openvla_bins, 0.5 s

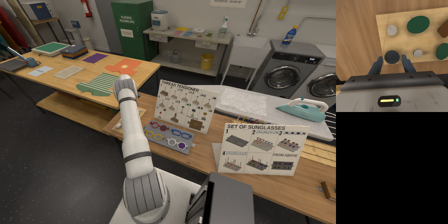R -291 -50 1090, 0 70 72, -39 66 -64, 53. Base. Head -69 46. Camera 1634, 0 -69 -72

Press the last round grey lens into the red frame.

128 131 131 128 128 128 30 128 128 128 128 128
